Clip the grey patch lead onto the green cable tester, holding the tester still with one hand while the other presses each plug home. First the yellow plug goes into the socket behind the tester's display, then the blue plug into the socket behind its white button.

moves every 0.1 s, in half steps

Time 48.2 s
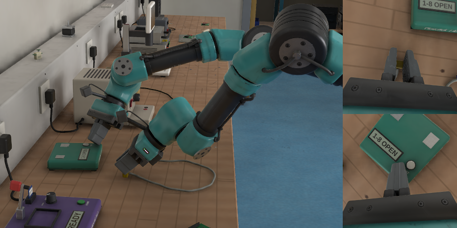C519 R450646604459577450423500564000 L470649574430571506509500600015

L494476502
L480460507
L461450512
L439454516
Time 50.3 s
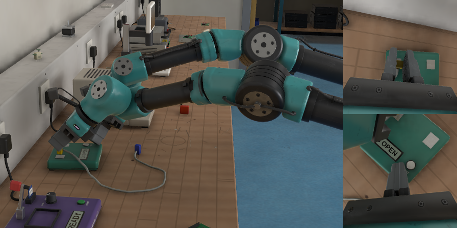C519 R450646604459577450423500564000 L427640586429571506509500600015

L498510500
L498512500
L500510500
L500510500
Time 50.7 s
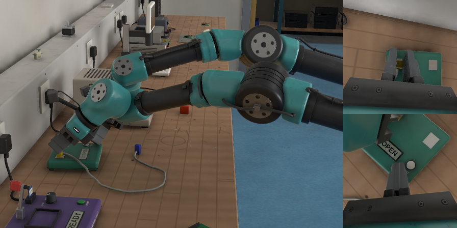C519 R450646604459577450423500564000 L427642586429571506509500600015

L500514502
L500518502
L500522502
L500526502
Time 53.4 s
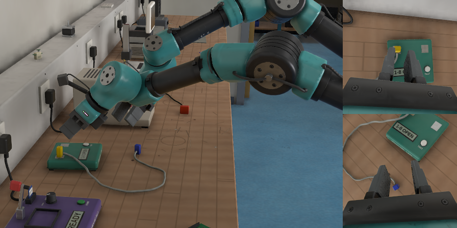C519 R469632608450568447427500569041 L435631585433573512519501598020

R563490512494504504500 L582492491500522492500
R555494511496502502500 L576504491500518492500
R539498508496502502500 L558508492500512494500
R524500507 L536508496500508496500
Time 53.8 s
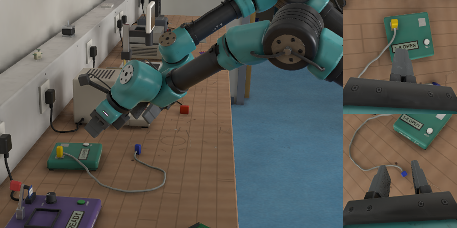C519 R481630611446564446429500571041 L450630583438576521532500595000

R514500503 L518506497
hold
L502502500
hold
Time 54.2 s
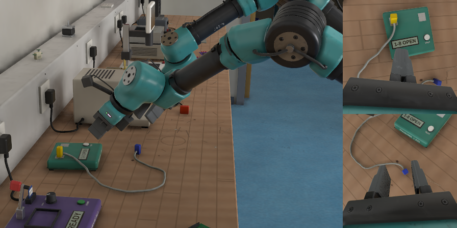C519 R483630611446564446429500571041 L453631583439577522534500594000

L500500500
R498502498500498500500 L498502500
R494512494500494500500 L494510502
R489526491500488500500 L488524505
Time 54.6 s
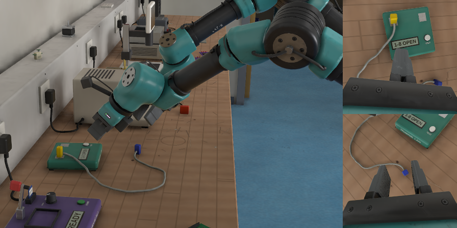C519 R482632610448564444427500568041 L452632583439577522534500594000

R487534489500478500500 L482540507
R489534489500470500500 L482548505
R493536490500466500500 L486546503
R496538492500464500500 L490538503
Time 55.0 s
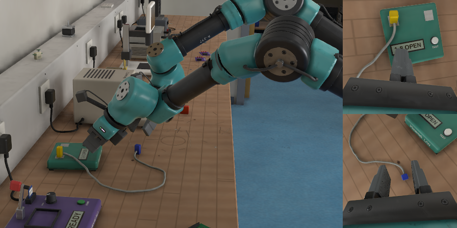C519 R480640608462564434413500550041 L449642584440577522534500594000

R496542494500468500500 L496530502
R498542494500474500500 L498518502
R498540496500486500500 L498516500
R498534500500496500500 L500514500
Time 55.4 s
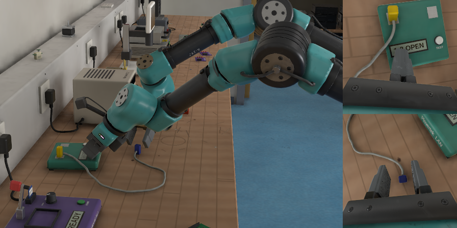C519 R479648607473564428407500536041 L448645585439576522534500594000

R498520500 L500514498
hold
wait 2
R500500500500500500460
hold
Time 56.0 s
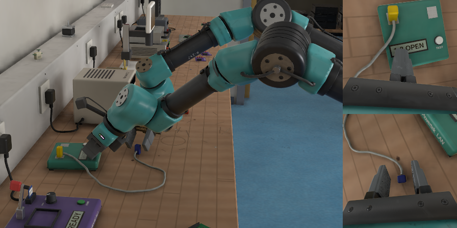C519 R479650607473564428407500536041 L448645585439576522534500594000

hold
hold
hold
hold
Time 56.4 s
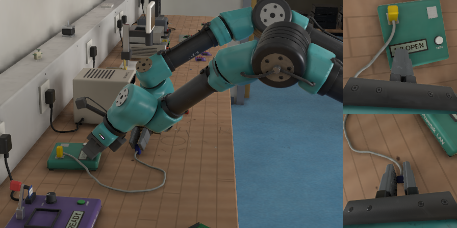C519 R479650607473564428407500535015 L448645585439576522534500594000

R498492500
R494476498
R478460497500506500500
R456452497500516500500
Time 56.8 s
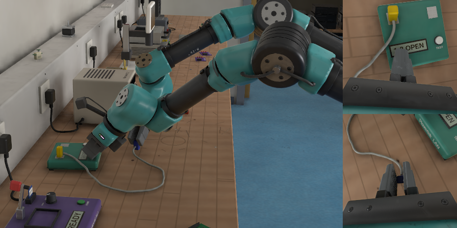C519 R477645607472564429407500537015 L448645585439576522534500594000

R442456496500526500500
R438468494500532500500
R440480496500536500500
R440486498500538500500
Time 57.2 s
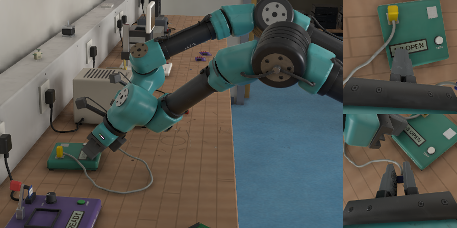C519 R464638606457565437417501556015 L448645585439576522534500594000

R438490496500536502500
R438494496500536502500
R440498498500536502500
R438500498500536502500
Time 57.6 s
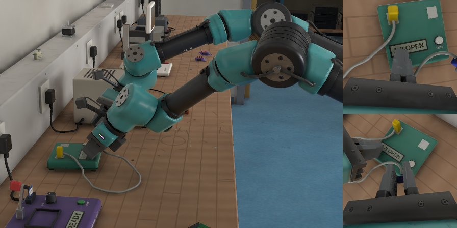C519 R451636605442564450435500576015 L448645585439576522534500594000

R432504496500536500500
R428506496500538500500
R428510494500534502500
R430512494500526502500
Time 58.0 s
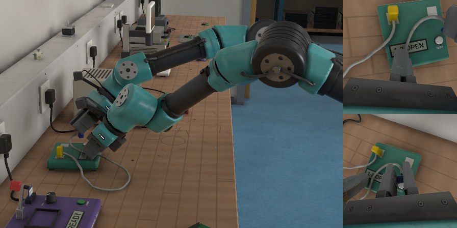C519 R436637604432565467457500590015 L448645585439576522534500594000

R444514495500516502500
R468510498500508502500
R484506501
hold
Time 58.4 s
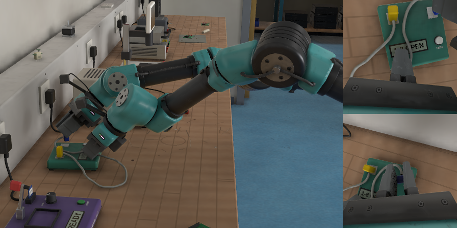C519 R428639604429564472463500593015 L448645585439576522534500594000

hold
hold
hold
R498504500
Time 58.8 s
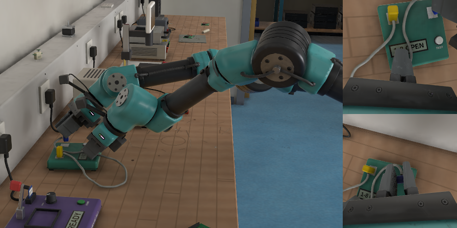C519 R428640604429564472463500593015 L448645585439576522534500594000

R496508500
R496512500
R498512500
R500512500500502500500
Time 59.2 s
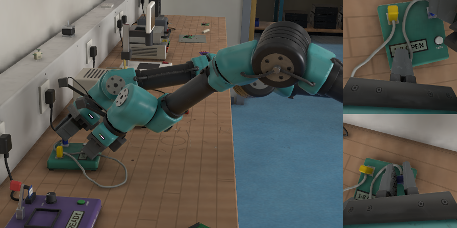C519 R427642604428564472464500593015 L448645585439576522534500594000

R500510500
R500510498
R500512498
R502516496
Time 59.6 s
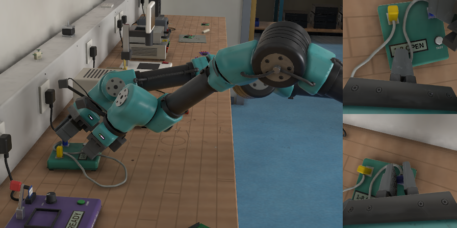C519 R427643604428564473464500593015 L448645585439576522534500594000

R502520496 L500514500
R502526496
R502530496
hold
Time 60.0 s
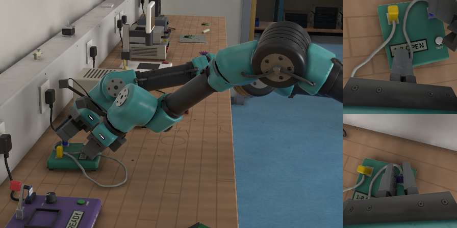C519 R427643604428564473464500593015 L448645585439576522534500594000

hold
R502522496 L500514498
R502514496
R502506496
R502500496
R502498496
R502496496
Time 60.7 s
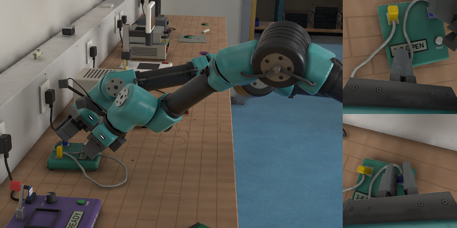C519 R427643604428564473464500593015 L448645585439576522534500594000

L500514500
hold
hold
R500500500500500500500
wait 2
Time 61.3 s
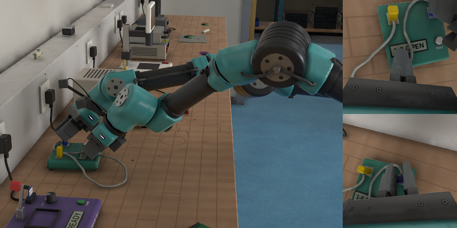C519 R427643604428564473464500593015 L448645585439576522534500594000

hold
R500500500500500500500 L500514498
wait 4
R500500500500500500516 L500506498
L500494498
